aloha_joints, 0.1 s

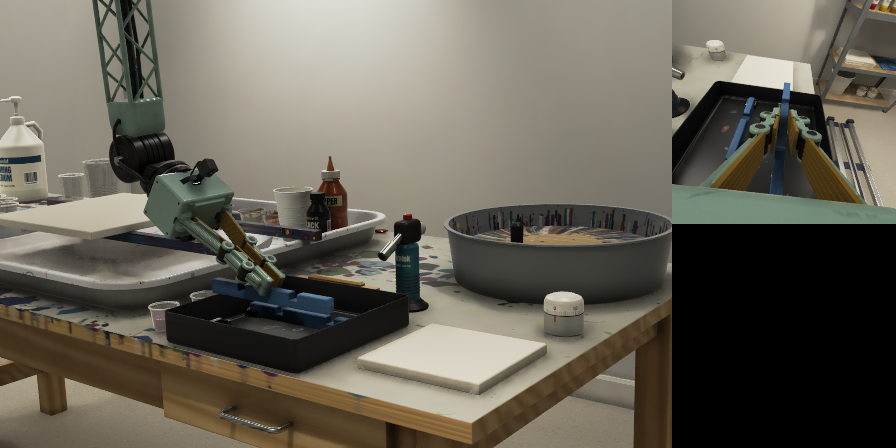R joints 7 60 116 86 -57 -5, 686 -363 885, 0 -84 -54, -100 0 0, 15. Torso joints 224. Base. Camera -361 -1372 1236, 76 62 -18, 63 -78 -4
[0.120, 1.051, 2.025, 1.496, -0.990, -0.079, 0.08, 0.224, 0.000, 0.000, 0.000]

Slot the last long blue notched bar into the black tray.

[0.118, 1.075, 2.023, 1.470, -0.991, -0.044, 0.00, 0.224, 0.000, 0.000, 0.000]
